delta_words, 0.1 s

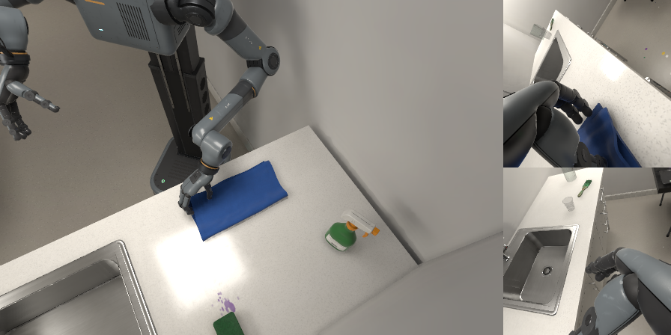R -517 627 465, 57 65 -51, -82 41 -40, 96, tips 17 -13 122, 29 106 124, 6 107 125, -18 107 121. L -150 955 393, 15 94 -31, 87 2 48, 58, tips 17 -9 123, 27 -84 124, 6 -84 125, -16 -84 121. Camera 1890, 2 88 48, 100 -3 0

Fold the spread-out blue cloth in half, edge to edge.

R right 0 L right 3 down 1 away 2 close 10t500494500i499505500m500505499r500505500
